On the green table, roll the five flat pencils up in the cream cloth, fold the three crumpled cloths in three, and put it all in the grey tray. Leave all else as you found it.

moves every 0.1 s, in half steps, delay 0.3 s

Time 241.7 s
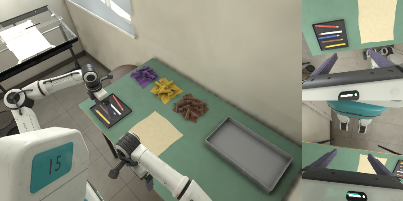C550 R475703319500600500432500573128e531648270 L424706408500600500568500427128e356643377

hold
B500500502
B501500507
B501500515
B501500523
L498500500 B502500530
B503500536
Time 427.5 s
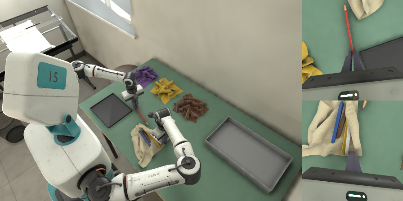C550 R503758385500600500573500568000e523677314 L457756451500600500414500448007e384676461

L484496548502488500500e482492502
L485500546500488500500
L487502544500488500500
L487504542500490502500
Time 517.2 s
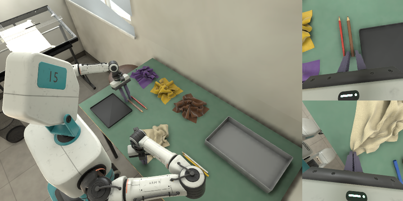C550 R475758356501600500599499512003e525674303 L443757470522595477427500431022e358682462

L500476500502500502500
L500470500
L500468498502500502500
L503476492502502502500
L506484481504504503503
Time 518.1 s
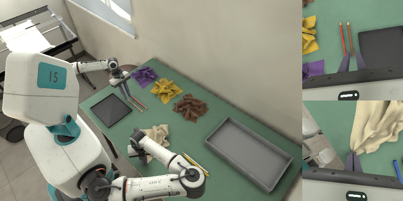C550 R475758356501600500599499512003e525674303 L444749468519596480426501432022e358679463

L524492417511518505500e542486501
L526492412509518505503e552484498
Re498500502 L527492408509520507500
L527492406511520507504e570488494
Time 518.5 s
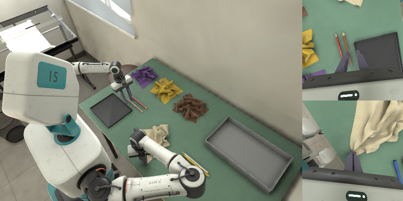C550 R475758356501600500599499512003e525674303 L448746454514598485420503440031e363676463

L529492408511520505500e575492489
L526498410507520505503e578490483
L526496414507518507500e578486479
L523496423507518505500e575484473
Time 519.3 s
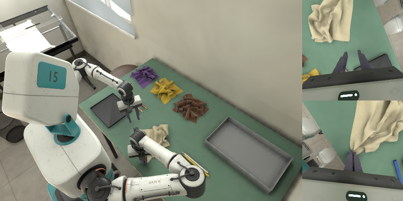C550 R475758356501600500599499512003e525674303 L459744415503600498406502467041e394669457

L503500490
hold
hold
L508508499500504500500
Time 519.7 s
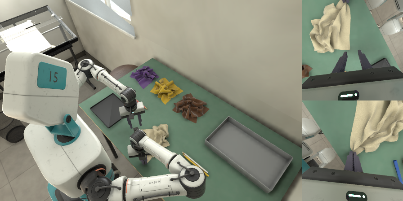C550 R475758356501600500599499512003e525674303 L462743406500600500404500473044e403668453

L516516496500508500497
L523526493500510500500
L527534493500510500500
L526538495500510500500
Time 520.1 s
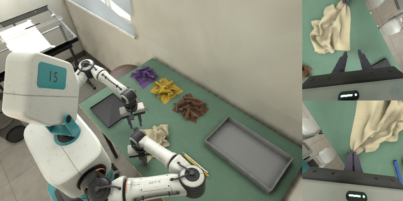C550 R475758356501600500599499512003e525674303 L462744406500600500403500474044e404669452

L524534495500508498500
L514532496500506498500
L508528499
L504524500
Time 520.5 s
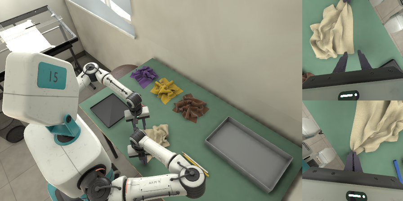C550 R475758356501600500599499512003e525674303 L468751404499600500402499482041e409673449

L502516500
L500508500
L500504500
hold
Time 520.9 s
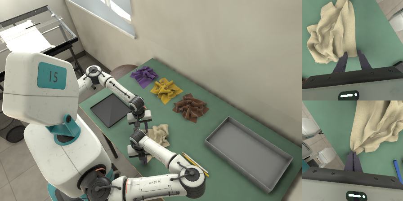C550 R475758356501600500599499512003e525674303 L470757404500600500401500485041e411677448

hold
L502502500500500500497
L504502502
L504502502500500500495
L504502502498500500495
L504502502500500500495
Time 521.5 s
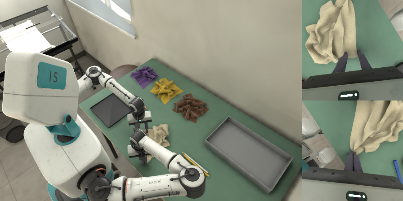C550 R475758356501600500599499512003e525674303 L470758404500600500401500485041e411677448

L504502502500500500495
L504502502
L504502502500500502495
L506502501
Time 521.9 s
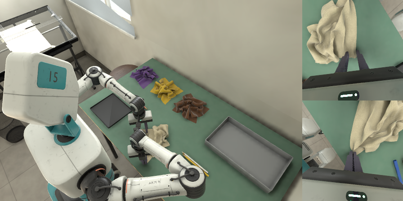C550 R475758356501600500599499512003e525674303 L471758404501600500401501485031e411677448

L506502499500500500497
L506502501
L504502502500500500496
L506502501
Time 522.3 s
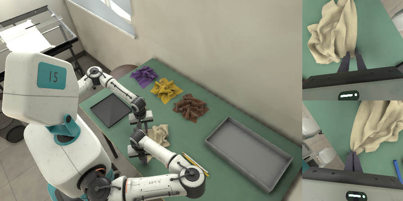C550 R475758356501600500599499512003e525674303 L472758404500600500401500485023e412677448

L504502500500500500497
L506502501
L506502501500500500497
L508502501
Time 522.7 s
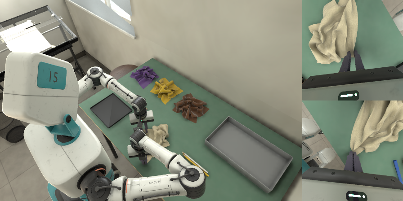C550 R475758356501600500599499512003e525674303 L473758404500600500401500485015e413678447

L510502501500500500497
hold
L504502502500500498497
hold
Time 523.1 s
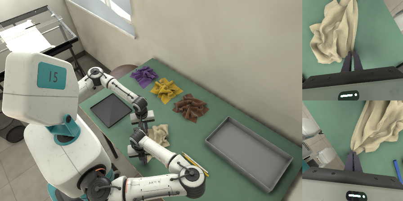C550 R475758356501600500599499512003e525674303 L474758404500600500401500485009e413678447

hold
L502502500500500500505
hold
hold
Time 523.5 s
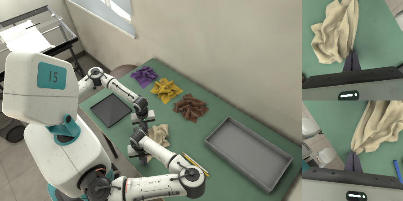C550 R475758356501600500599499512003e525674303 L475758404500600500401500484002e414678446

hold
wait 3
R505494505500498500500 L500494504
R511484509502494500500 L501482510502496498500
R520466516504490498500 L502466518503492496500e489474507
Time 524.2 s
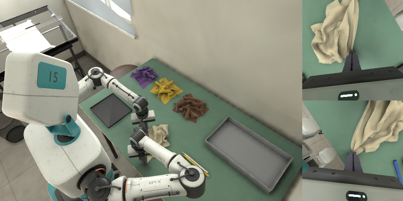C550 R475758356501600500599499512003e525674303 L475758404500600500401500484002e414678446

R529452521503488496500 L501454522503488496500e487466508
R535442526503484494500 L501442528503486496500
R540436529503482494500 L502436532505484495500
R542432531505482493500 L502432534505484493500
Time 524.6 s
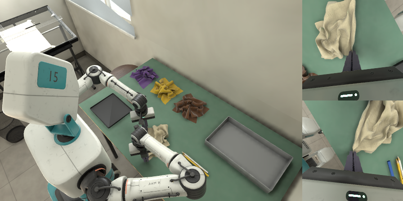C550 R478753358502600502598498518003e525672302 L475752407502600502402503480002e412675447

R544432533505482491500 L504432534505484493500
R544434533505482491500 L506434532505484493500
R540438533505484491500e494470499 L508438531507484491500e484462500
R540442535505486489500e492470503 L512442531507484491500e486464500
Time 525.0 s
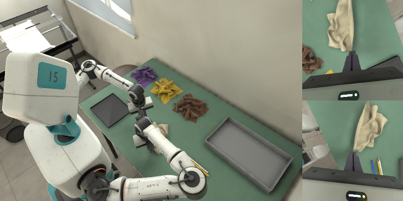C550 R487738365506600506595492531003e524665299 L476738414507600506405508469002e408667450

R543444537505486489500 L513442529507486491500e490470497
R547442541507486489500 L518442532507486491500e490472497
R549438542509486487500 L520440534509486489500e489470495
R552438546508486485500 L522438536509486487500e489470495
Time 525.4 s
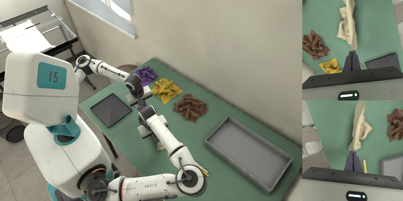C550 R496724373512599511590485542003e523659299 L478724421512599511411516458002e404660450

R556436548508486485500 L523436538508486485500
R556436550508486483500 L525436537510486485500
R556438550508488483500 L525438537510486485500
R556440548508488483500 L524440535508486485500
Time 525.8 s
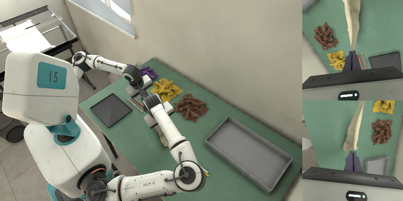C550 R507710383519596518583474550003e521654300 L482710428520596518417526450002e402653449

R554444546508488483500 L524444535508488485500
R549448542508490483500 L522450534509488487500
R545454537506492485500 L520454530507490489500
R540460531505494487500 L515460524507492489500e497482490
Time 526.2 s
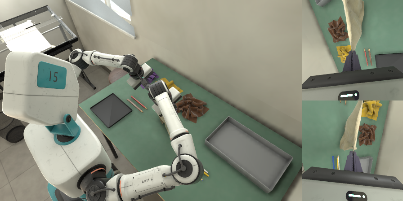C550 R519697394528592526573462556003e520650305 L488697436529592526427539444002e401648448

R535468526505496489500 L513468523507492491500e495484493
R526478517503496492500 L508478517505494493500e500490496
R519488508501498494500 L505488511e500494498
R510496503 L501496508502498500500
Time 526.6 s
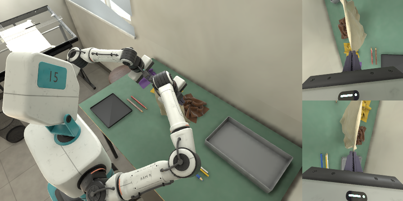C550 R527687402534588533566453559003e518648309 L492687441535588532435548441002e400645446

hold
hold
R506502497
hold
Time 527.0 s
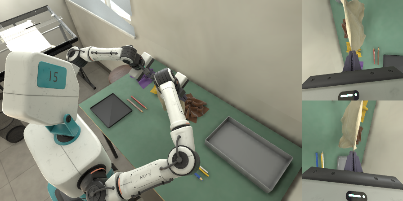C550 R530684405536587535563450560003e517647310 L494684443537587534437550441002e400643445

hold
hold
hold
hold
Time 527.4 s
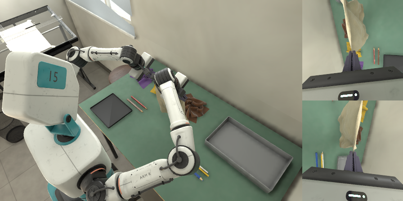C550 R530684405536587535563450560003e517647310 L494684443537587534437550441002e400643445

hold
hold
hold
hold
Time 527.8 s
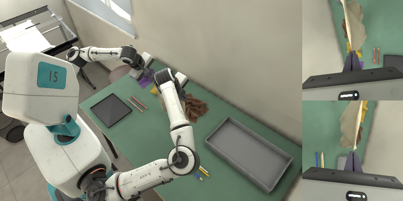C550 R530684405536587535563450560003e517647310 L494684443537587534437550441002e400643445

hold
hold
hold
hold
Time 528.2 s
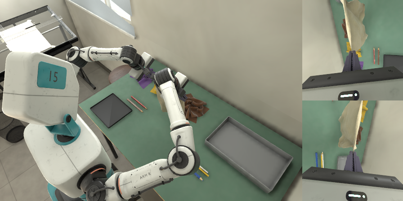C550 R530684405536587535563450560003e517647310 L494684443537587534437550441002e400643445

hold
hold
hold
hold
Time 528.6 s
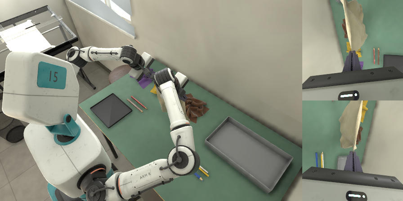C550 R530684405536587535563450560003e517647310 L494684443537587534437550441002e400643445

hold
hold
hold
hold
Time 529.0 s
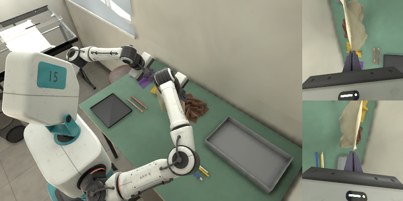C550 R530684405536587535563450560003e517647310 L494684443537587534437550441002e400643445

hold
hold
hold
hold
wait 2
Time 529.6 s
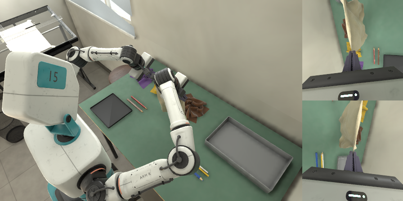C550 R530684405536587535563450560003e517647310 L494684443537587534437550441002e400643445

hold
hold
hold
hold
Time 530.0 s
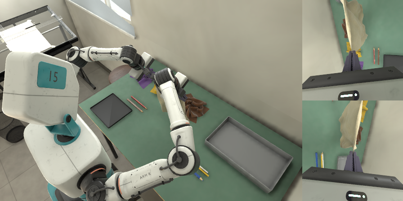C550 R530684405536587535563450560003e517647310 L494684443537587534437550441002e400643445

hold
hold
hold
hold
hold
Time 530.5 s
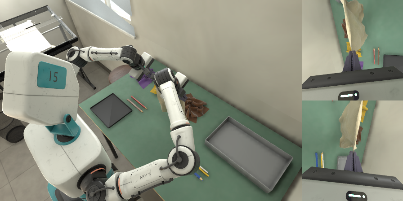C550 R530684405536587535563450560003e517647310 L494684443537587534437550441002e400643445

R503506496 L496508502
R499512494 L496514498
R495522493498502500500 L493522495498498502500
R493528493496502502500 L491528493498500504500
R491532491496502502500 L491532489498500504500
R488534487496502502500 L488534487497500504500
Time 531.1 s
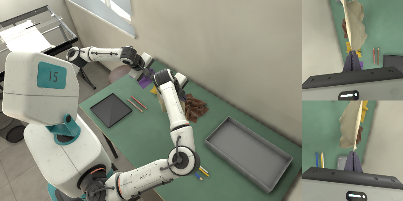C550 R529685404536587535563450560003e517647310 L494685443537587534437550441002e400644445

R486534486497502504500 L486534486497500504500
R482534482497500504500 L482534482497500504500
R477538477495500505500e505508487 L475536479495500507500
R475540473495500505500e504506483 L471540473495500507500
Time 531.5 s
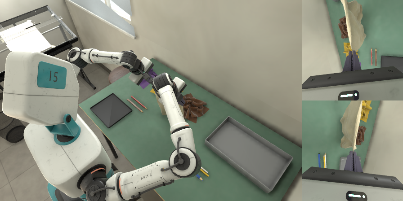C550 R527691402535588532564453560003e518649309 L491691440535588532436548440002e400646447

R470542471493500507500 L468542470495500507500
R466544468493500509500 L466544468493500507500e493508507
R463546464493500509500 L464548466491500509500
R461546462493500507500 L462548464493500509500
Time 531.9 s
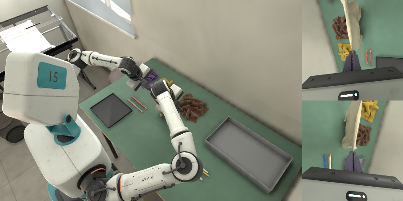C550 R522699398532590530566457562003e520651306 L486699435532590529434543438002e399649449

R461548462491500507500 L459548463493500509500
R462548464491500509500 L460546465493500509500
R464546466491500509500 L462546466493500509500
R466546466493500507500 L464546466493500509500
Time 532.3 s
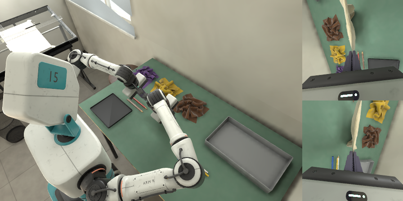C550 R514709390526593525568463564003e521654303 L479710428527593525432536436002e397651451

R466546466493500507500 L466546468491500509500
R466546466491500509500e503510496 L466544468491500509500e500512504
R466546466491500509500 L464546468493500509500
R464546466491500509500 L464548466493500509500
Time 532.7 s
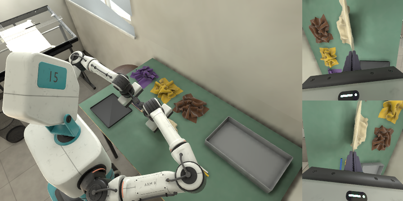C550 R506720382521596520570471566003e522658301 L470720420521596520430529435002e396655453

R464548466491500509500 L464548466491500509500
R464548466491500509500 L464548466491500509500
R466546466491500509500 L464546468491500509500
R468544468491500509500 L466544468491500509500
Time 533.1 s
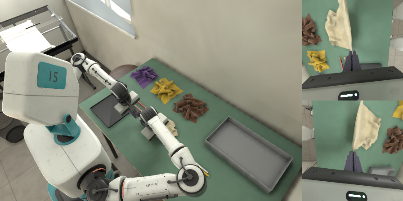C550 R498730375515598514571480567003e523661299 L462730413515598514429521433002e397659454

R468544470493500509500 L468544470493500509500
R468542472493500507500 L468542472493500509500
R473538473493500505500 L471540473493500507500
R475536475495500505500 L475536477495500505500e502516502
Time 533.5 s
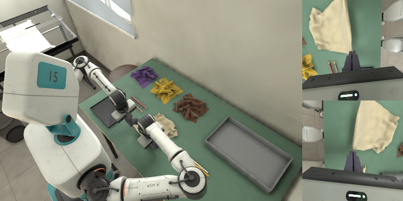C550 R490741368508599507572489568003e524666299 L454741405508599507428511432002e398665455

R477536477497500506500e502512500 L475536479497500504500e504514498
R477536479495500507500 L477534479497500504500e506516499
R484528484 L482530484497500504500
R488522487498500502500 L487520490497500504500
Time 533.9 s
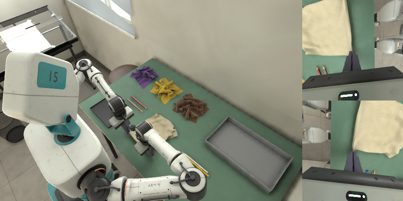C550 R484749362504600503573495568003e525671300 L448750399503600503427504432002e399670455

R493512493 L493510493
hold
hold
hold
